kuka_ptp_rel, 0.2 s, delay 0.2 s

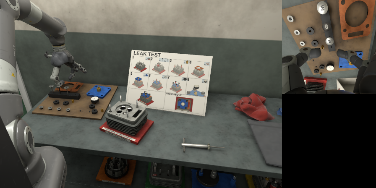R joints -10 39 -18 81 -8 73 2, 691 -26 119, -1 0 -100, 84 -54 0, 39, tips 0 -32 158, 30 125 157, 0 30 160, -30 125 157. Torso joints 709. Base. Camera -328 -270 622, 85 -14 -52, -16 -99 0

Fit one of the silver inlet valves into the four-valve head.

PTP_REL {A1 -0.04, A2 0.20, A3 0.03, A4 -0.16, A5 0.04, A6 -0.05, A7 0.11}
GRIP(39.3)
